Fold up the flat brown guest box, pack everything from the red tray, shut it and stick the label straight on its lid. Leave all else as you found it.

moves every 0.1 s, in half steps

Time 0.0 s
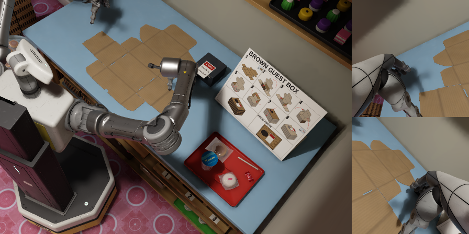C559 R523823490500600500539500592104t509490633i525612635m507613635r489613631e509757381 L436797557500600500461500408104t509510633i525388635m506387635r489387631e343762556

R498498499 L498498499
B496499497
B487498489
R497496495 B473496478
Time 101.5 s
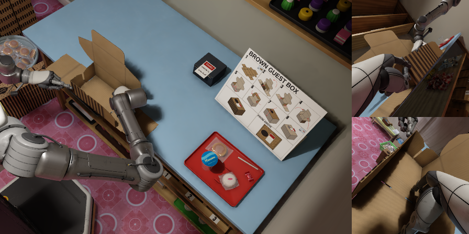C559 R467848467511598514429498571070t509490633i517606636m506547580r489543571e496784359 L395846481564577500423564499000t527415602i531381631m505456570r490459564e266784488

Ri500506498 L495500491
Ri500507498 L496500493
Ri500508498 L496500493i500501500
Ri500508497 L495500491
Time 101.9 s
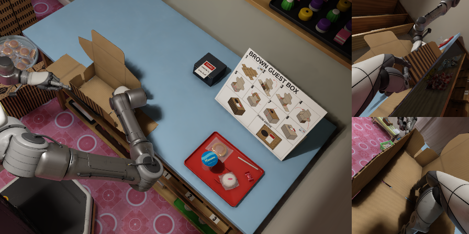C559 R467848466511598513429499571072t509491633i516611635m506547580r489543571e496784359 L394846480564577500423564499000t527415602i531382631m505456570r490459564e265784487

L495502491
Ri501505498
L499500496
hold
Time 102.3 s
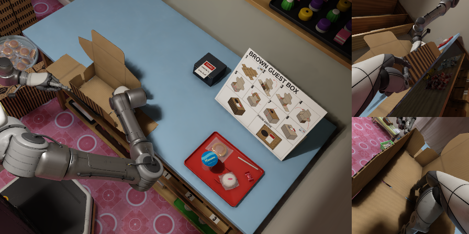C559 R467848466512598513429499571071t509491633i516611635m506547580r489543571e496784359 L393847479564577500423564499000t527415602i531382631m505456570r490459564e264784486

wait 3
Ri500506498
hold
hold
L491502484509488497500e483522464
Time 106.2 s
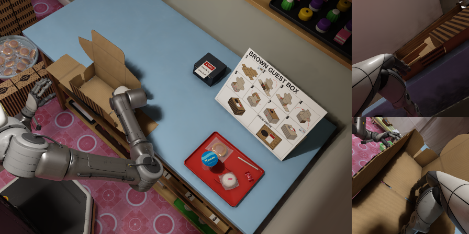C559 R467848467511598514429498571071t509490632i516608635m506547580r489543571e496784359 L375874500567500574500600500103t509508634i525388635m506390635r489395632e299828444

Ri501492502 Lr500492499
Ri501491502 L506494506t500498500i500502501m500501500r500497499
L522480526t500498501r500501500e502496523
Ri501491502 L530464538499500501500e486490529
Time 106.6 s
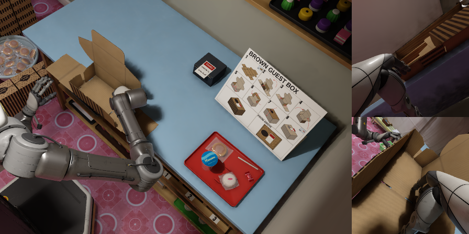C559 R467848467511598514429498571071t509490632i516608635m506547580r489543571e496784359 L377872503567500574500600500103t509508633i525389635m507388635r489389631e299827445

Ri501490502 L523446528496502504500e450482520
L508430509491504508500e415472506
L499422493485508514500e397458499
L498420486483512516500e397450499
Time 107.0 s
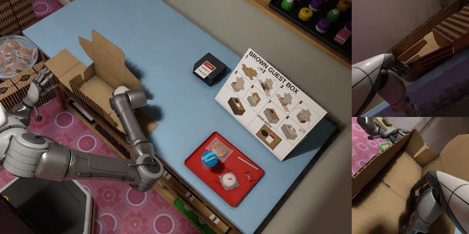C559 R467848467511598514429497571071t509490632i516607636m506547580r489543571e496784359 L380860506568509573494600493102t509508634i525390636m507389635r489389631e283821448

L500420483482516519500e402444502
L503422483484520518500e415444512
L510424482485526517500i500499500e429442526
L516430482488530517500
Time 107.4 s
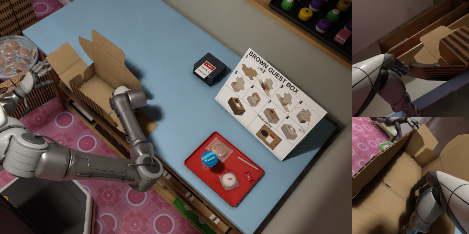C559 R467848467511598514429497570071t509490632i516607636m506547580r489543571e496784359 L381844503575528560478596482102t509508634i525390636m507389635r489389631e265810450

L519434485490532515500
L522440485491532514500
L526448487494534511500i501497499
L527458488495536510500
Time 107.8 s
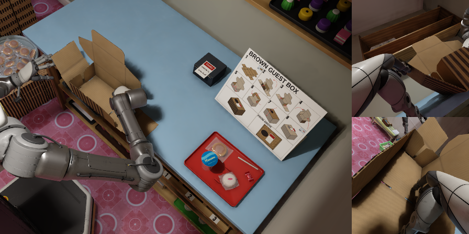C559 R467848467511598514429497570071t509490632i516607636m506547580r489543571e496784359 L386833499583540540464592483102t509508634i525391636m507389635r489389631e258799459

L529462489495536513500
L530464491495534513500i500496498
L530464491497534511500e513446584
L534468490498534510500e524446590
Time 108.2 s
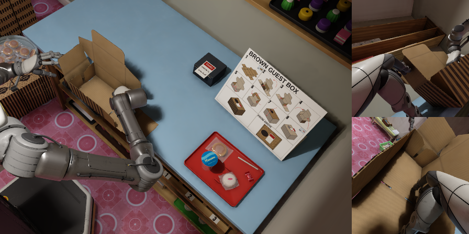C559 R467848467511598514429497570071t509490632i516607636m506547580r489543571e496784359 L393826496586548517453588491102t509508634i524391636m507389635r489389631e258789475

L538478491498534510500i501495498
L543484490500536508500i501495497
L544486491501536507500i501494497
L546486490501536507500i501492496
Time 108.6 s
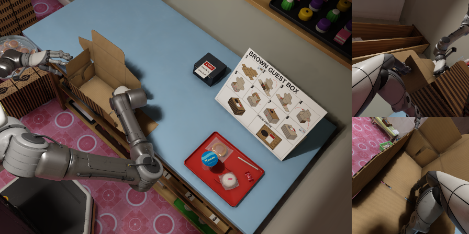C559 R467848467510598514429497570071t509490632i516607636m506547580r489543571e496784359 L401822493584554496447584504102t509508634i525391636m507389635r489389631e268779493

L546488490500534508500i501491496
L537490493498530507500i500495498
L520492495i500498499
L507496496501506501500i500499499
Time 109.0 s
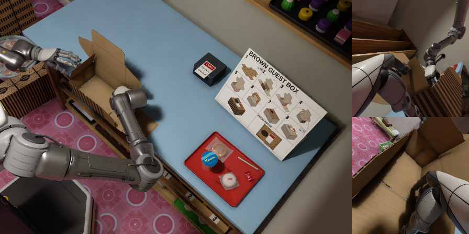C559 R467848467510598514429497570071t509490632i517607636m506547580r489543571e496784359 L408820492579557479445582514103t509508634i525389635m507389635r489389631e279771505

Li500498499
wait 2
Li501496498
Li501495497
L503500497i501494497
Li501492496
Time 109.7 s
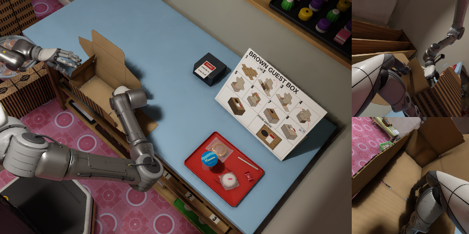C559 R467848467510598514429497570071t509490632i516607636m506547580r489543571e496784359 L409820491579557479445582515102t509508634i525391636m507389635r489389631e279771506

Li501491496
Li501491496
Li501492496
Li501493496
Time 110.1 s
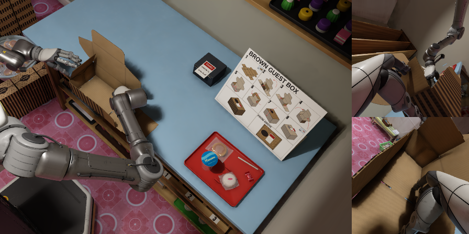C559 R467848467510598514429497570071t509490632i516607636m506547580r489543571e496784359 L409821491579557479445582515104t509508634i525386634m507389635r489389631e280771506

Li501493496
L507498496499504501500t501496500i500503500m500504500r500503500
L520498495500512503500t501495500i500507501m500505500r500505500
L530502497503518506500t501495500i500507501m500505500r500505500
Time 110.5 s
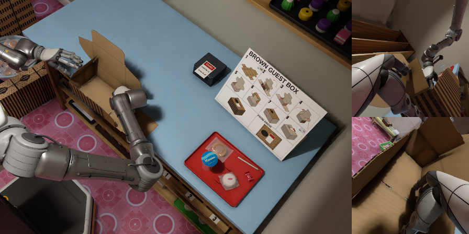C559 R467848467510598515429497570071t509490632i516607636m506547580r489543571e496784359 L411820491577558475445581518095t510503634i525392636m507393635r489393631e282770508

L533506497504522507500t501496500i500502500m500505500r500505500
L531506495503522509500t501495500m500505500r500505500
L530508497505520511500t501495500i500497498m500505500r500505500
L528512495508520517500t501495500i500491497m500505500r500505500
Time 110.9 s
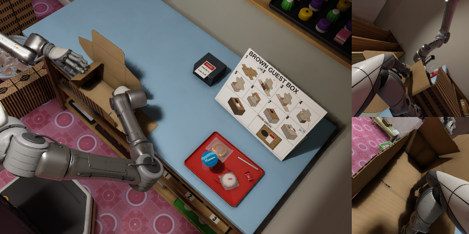C559 R467848467510598514429497570071t509490632i516607636m506547580r489543571e496784359 L417823490568564465443577529084t511498634i525397637m507399635r489399631e295766515

L528516495511520523500t501495500m500505500r500505500
L524516496516518526500t501495500m500505500r500505500
L518514496518514527500t501495500m500505500r500505500
L513512496519512529500t501495500m500505500r500505500
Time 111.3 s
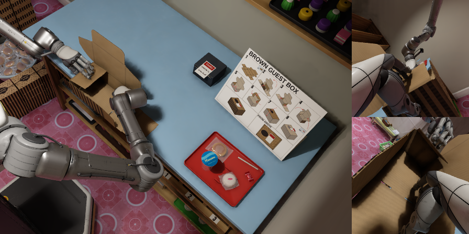C559 R467848467510598514429497570071t509490632i516607636m506547580r489543571e496784358 L421827489551579466434561544078t512492634i525392636m507405635r489405631e307757521

L510512496520510530500t500501500m500505500r500505500
L509512497519510529500t500501500m500505500r500505500
L506512497519508526500t500494500i500499500m500501500r500494500
L504512499518506525500t501491500
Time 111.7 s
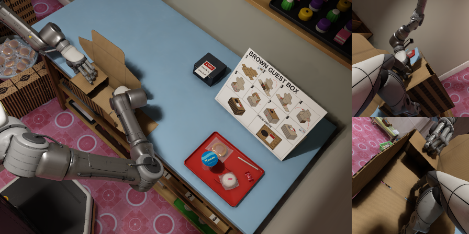C559 R467848467510598514429497570071t509490632i516607636m506547580r489543571e496784358 L422831489532592476427540556073t512489634i525392636m507408635r489406631e318745525

L503512497516506523500t500492500
L503512500516504520500t500494500i500502500m500502500r500499500
L501512499514502517500t500496500m500504500r500502500
L500512497512500516500t499497500i500503500m500504500r500503500
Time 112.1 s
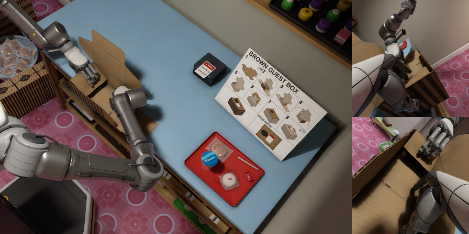C559 R467848467510598514429497570071t509490632i516607636m506547580r489543571e496784358 L421834490518597485424523561065t513483634i524394636m507410635r489403631e328736526

L499514499511500514500t499497500i500502500m500504500r500504500
L500512503510500513500t500496500i500502500
L501508507510500510500t500496499i500502500r500503500
L501504507508500509500t500496499i500502500m500502500
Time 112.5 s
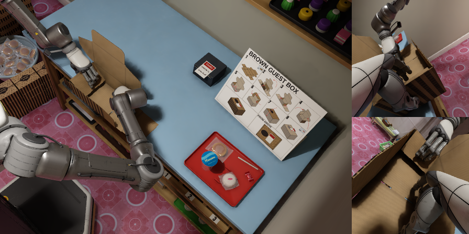C559 R467848467510598514429497570071t509490632i516607636m506547580r489543571e496784358 L421836491510599492423513562058t514478634i524397636m507412635r489407631e335731526

L500502506507500507500t500497500i500502500m499503500r500502500
L498500504t499498500i500502500r500502500
Lt499498500m500503500r500502500
L499498499500500503500t499498500i500502500m500504500r500502500
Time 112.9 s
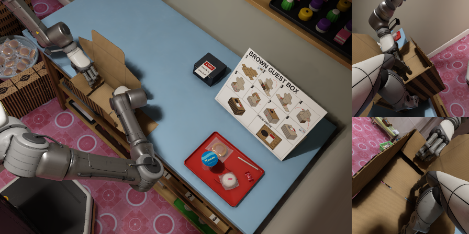C559 R467848467510598514429497570070t509490632i516607636m506547580r489543571e496784358 L421837492508600494422509562053t514476633i524400636m507413635r489410631e338729526

Lt499498500r500502500
Lt499498500
Lt499498500i500502500m500504500r500502500
R499498499500500500500 Lt499498500
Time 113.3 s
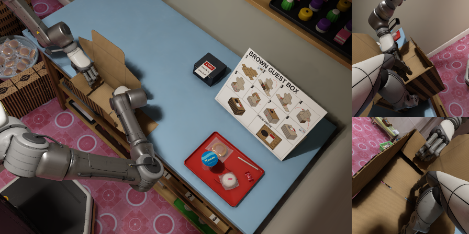C559 R467848467510598514429497570070t509490632i516606636m506547580r489543571e496784358 L421836492507600494422509562049t515474634i524402636m506415636r489412631e339728526

Lt499498499m500504499r500502500
Rt500502500 Lt500498499i500502499m500504499r500502500
R500502497t500498500i501496501 Lt500497499
Rt500497500i501497501 Lt500496500i500502500
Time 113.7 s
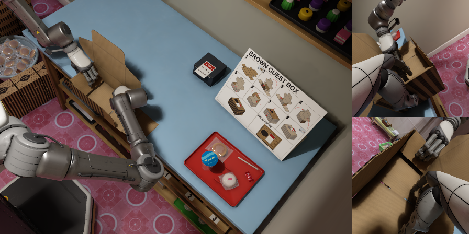C559 R467847467510598515429497570066t509492633i517602637m506547580r489543571e496784358 L421836492507600494422509562047t515473633i524404636m507417635r489414631e339728526

Lt500494499i500502500m500504499r500502500
R500506494i500498500 L499498499501500501500t500493499i500503500m500505499
R502512493497500497500i500499500 L494500500503500503500t500492498i500504500m500506499
R502514493i500499500 L493500501504500504500t500491498i500504500r500502500
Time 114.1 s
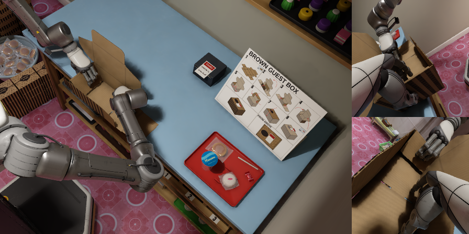C559 R467847467510598515429497570068t509491633i517603636m506547580r489543571e496784358 L420837492505600496422507562039t515470633i524408636m507420635r489415631e339727526

Rt500499500i500499500 L493500501504500504500t500490498i500505500m500506500r500502500
L496500501504500504500t500491498i500505500m500506499r500503500
Ri501499500 L496498501504500504500t499490498i500505500m500507499r500503500
L496496501504500504500t499489497i500506499m500508498r500504500
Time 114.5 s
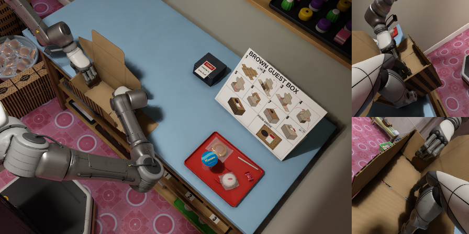C559 R467847466510598515429497570068t509491633i516604636m506547580r489543571e496784358 L419837493502600499422503563028t516464632i524414636m507425635r489419631e341725525

Rt500498499 L496496501t499489497i500506499m500508499r500504500
L496494501501500501500t499488497i500506499m500508499r500504500
Ri501498501 L496494501501500501500t499487497i500505500m500507499r500504500
L497494503t499487496i500505499m500507498r500504500
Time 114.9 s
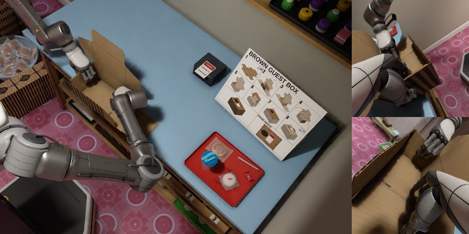C559 R467847466510598515429496570069t509490633i516604636m506547580r489543571e496784358 L418836494501600500422501563017t517458632i524422635m507428635r489424631e342723525

Ri501497501 L499496501501500501500t499486495i500506499m499510497r500504500
L497496500t499485495i500506499m499512497r500504500
Ri501498500 L497494500t499484494m499513496
L500492500t499482493i500504499m500515495r500503500
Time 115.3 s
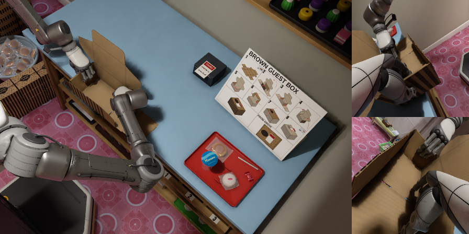C559 R467847466510598516429496570070t509490632i516604636m506547580r489543571e496784358 L418836494500600500422500563013t517457632i524427634m506428636r489428632e342722525

Rt500500499 L500492500t499481492i500505499m500517494r500505499
Rt500501500 L499492499t499479491
Rt500502500i501497501 L499490499t499478490i499505499r500505498
Rt500505501 Lt499476490i499505499m499517494
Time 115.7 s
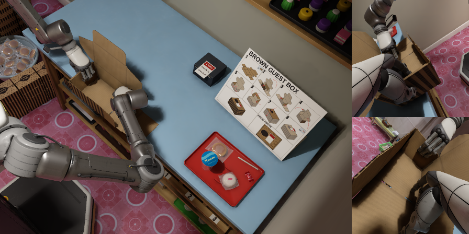C559 R467847466510598516429496570070t509490632i516605636m506547580r489543571e496784358 L418834494500600500422500563011t518457632i524429634m507430636r489430631e342721525

Rt501506501i501496501 L499492501t499476489i499506498
Lt499476489m499517493
Rt500503501i501495501 L500494500t498476489i500506498m498517493
Lt498477489
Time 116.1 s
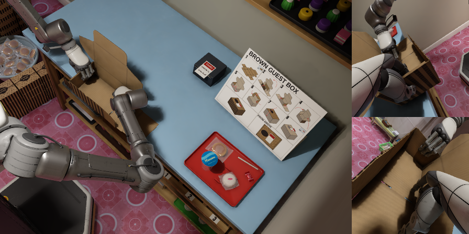C559 R467847466510598516429496570066t509493633i516604636m506547580r489543571e496784358 L418834494500600500422500563002t518452631i524434632m507435635r489433630e342720525

Ri502495501 L500496497t497479490m499513495
Rt500501500 Lt497479491
Ri502495501 Lt496479490i500503499
Lt496478490i499504499m499514494r500501500
Lt496478490i499505499m499515494
Ri501494502 L501496499t495478490
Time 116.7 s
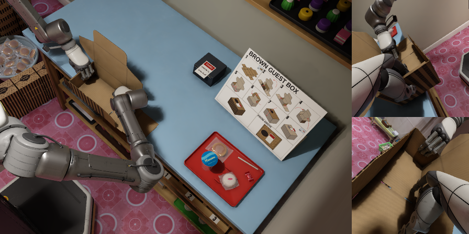C559 R467847466510598516429496570066t509493633i517604636m506547580r489543571e496784358 L418834494500600500422500563001t518452632i523434632m508435636r489433630e342720525

L501492499t495478490r500502500
Lt495477489
Ri502495501 Lt495477489i500505498m498515493
Ri502497500 Lt494477489r500502499
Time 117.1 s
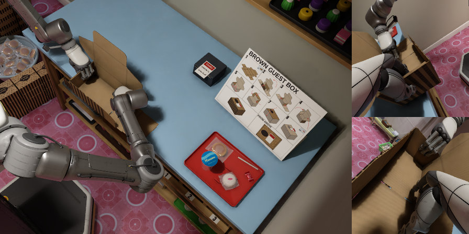C559 R467847466510598516429495570065t509493633i516603637m506547580r489543571e496784358 L418833494500600500422500563001t518453632i524435633m507436636r489434630e342719524

Ri502498500 Lt494478489
Ri502499500 Lt494478489i500504499m499516493
Lt493478489
Lt493478489
Lt493478489
Lt492478490m498515493r500501500
Lt492479490
Ri502497501 Lt491479490
Lt492479490r500502500
Lt492480491i500503499
L500502500t492480491
